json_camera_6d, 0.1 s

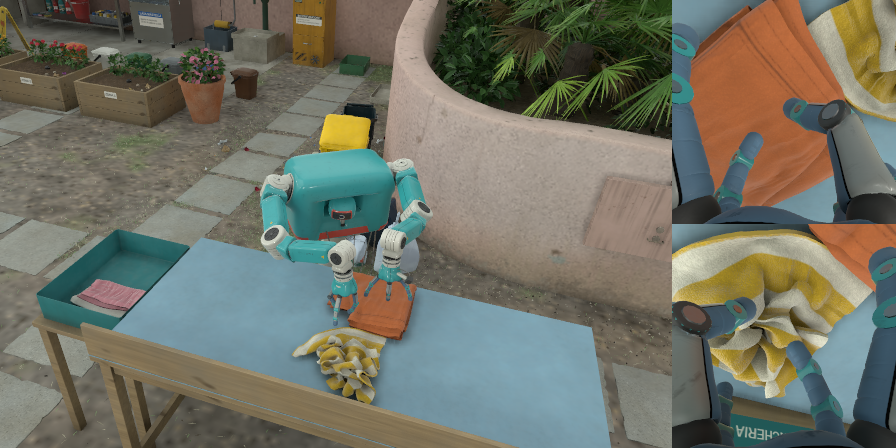R 33 281 1696, 6 88 46, 89 16 -43, 33, tips 0 -35 123, 75 0 122, 0 12 123, -75 0 122. L 178 247 1766, -4 91 42, -12 41 -90, 29, tips 0 9 123, 75 0 121, 0 -33 123, -75 0 122. Base. Camera 2095, 5 -84 -54
{"right": {"position": [0.033, 0.281, 1.696], "rotation": [0.454, -0.438, 0.775, 0.888, 0.161, -0.430], "gripper": 0.033, "thumb": [0.000, -0.035, 0.123], "index": [0.075, 0.000, 0.122], "middle": [0.000, 0.012, 0.123], "ring": [-0.075, 0.000, 0.122]}, "left": {"position": [0.178, 0.247, 1.766], "rotation": [0.992, 0.082, -0.091, -0.117, 0.411, -0.904], "gripper": 0.029, "thumb": [0.000, 0.009, 0.123], "index": [0.075, 0.000, 0.121], "middle": [0.000, -0.033, 0.123], "ring": [-0.075, 0.000, 0.122]}, "base": [0.000, 0.000, 0.000]}

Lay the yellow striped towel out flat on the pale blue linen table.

{"right": {"position": [0.032, 0.281, 1.697], "rotation": [0.455, -0.438, 0.775, 0.888, 0.161, -0.430], "gripper": 0.033, "thumb": [0.000, -0.034, 0.123], "index": [0.075, 0.000, 0.122], "middle": [0.000, 0.012, 0.123], "ring": [-0.076, 0.000, 0.122]}, "left": {"position": [0.178, 0.247, 1.766], "rotation": [0.993, 0.082, -0.091, -0.117, 0.410, -0.904], "gripper": 0.028, "thumb": [0.000, 0.008, 0.123], "index": [0.075, 0.000, 0.121], "middle": [0.000, -0.033, 0.124], "ring": [-0.075, 0.000, 0.121]}, "base": [0.000, 0.001, -0.012]}
